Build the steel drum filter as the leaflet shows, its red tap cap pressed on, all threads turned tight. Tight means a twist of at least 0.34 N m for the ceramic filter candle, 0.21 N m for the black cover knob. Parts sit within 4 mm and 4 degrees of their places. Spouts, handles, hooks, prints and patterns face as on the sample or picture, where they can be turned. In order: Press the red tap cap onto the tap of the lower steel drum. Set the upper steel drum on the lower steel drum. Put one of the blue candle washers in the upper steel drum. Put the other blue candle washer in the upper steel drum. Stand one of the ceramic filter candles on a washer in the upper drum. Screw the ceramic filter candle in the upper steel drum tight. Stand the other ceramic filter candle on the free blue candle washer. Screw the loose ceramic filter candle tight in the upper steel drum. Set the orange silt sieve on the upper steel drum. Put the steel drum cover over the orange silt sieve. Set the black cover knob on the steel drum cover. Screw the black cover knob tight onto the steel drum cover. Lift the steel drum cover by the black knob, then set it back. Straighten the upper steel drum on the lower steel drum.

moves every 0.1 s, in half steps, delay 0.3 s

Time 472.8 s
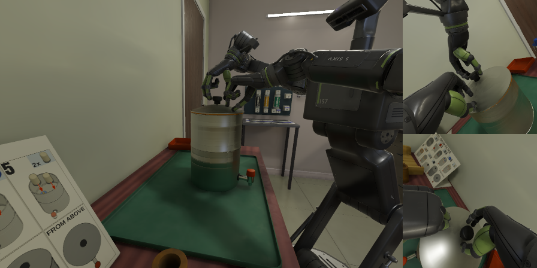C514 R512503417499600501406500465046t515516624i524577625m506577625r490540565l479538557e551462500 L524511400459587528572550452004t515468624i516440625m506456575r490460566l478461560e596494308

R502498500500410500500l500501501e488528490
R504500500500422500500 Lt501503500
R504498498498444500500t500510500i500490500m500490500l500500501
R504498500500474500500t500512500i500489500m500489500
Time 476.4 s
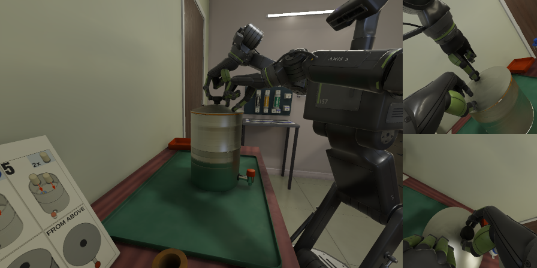C514 R512503416500600500406500535038t516520624i524573625m506574625r490542556l478542551e549454482 L524511400459587528572550452004t515467625i516440625m506456575r490460566l478461560e596494308

R504498500500396500500r500500502l500499504
R504498500498398500500r500500502l500500504e511542558 Lt500503501
R502496500498402500500r500500502
R502496500500404500500r500500502
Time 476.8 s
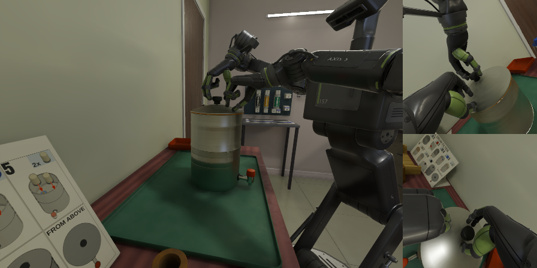C514 R512503416500600501405500469046t515516624i524577625m506578625r490541562l479539556e551459497 L524511400459587528572550452005t514468624i516440625m506456575r490460566l478461560e596494308

R502498500500406500500r500500502 Lt501503501
R502498498498414500500r500500502 Lt501502501
R502498498498426500500t500502500i500498500m500498500
R502498500500452502500t500512500i500488500m500489500e490510482
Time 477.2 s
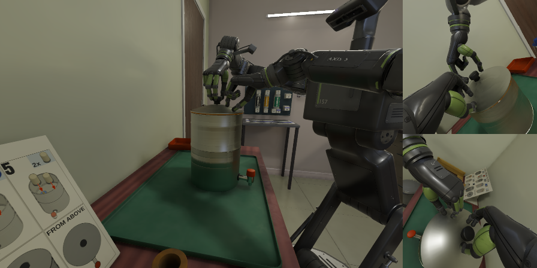C514 R512503416499600502450501414046t515516624i524577625m506578625r490541564l478539559e552468506 L524511400459587528572550452005t514468624i516440625m506456575r490460566l478461560e596494308

Lt501502501
Rt500502500i499500500m500501500
R504498500500502500500t501506498i499502499m500502499r500500498l501500499
R504500500500504500500t502514497i499498499m500497498r500500497l501500497
